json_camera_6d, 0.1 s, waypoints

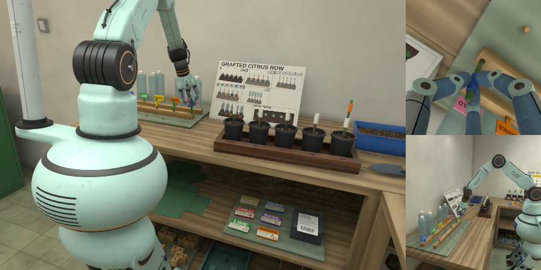R -54 -153 1341, 21 80 57, -93 -1 37, 8, tips 0 -12 146, 11 6 146, -10 6 147. Base. Camera 474, 2 -92 -39
{"arm": {"position": [-0.054, -0.153, 1.341], "rotation": [-0.297, 0.606, -0.738, -0.931, -0.011, 0.365], "gripper": 0.008, "thumb": [0.000, -0.012, 0.146], "index": [0.011, 0.006, 0.146], "middle": [-0.010, 0.006, 0.147]}, "base": [0.000, 0.000, 0.000]}

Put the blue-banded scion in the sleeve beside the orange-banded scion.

{"arm": {"position": [-0.054, -0.169, 1.334], "rotation": [-0.297, 0.606, -0.738, -0.931, -0.011, 0.366], "gripper": 0.000, "thumb": [0.000, -0.004, 0.143], "index": [0.001, 0.000, 0.140], "middle": [0.001, 0.000, 0.140]}, "base": [0.000, 0.000, 0.000]}
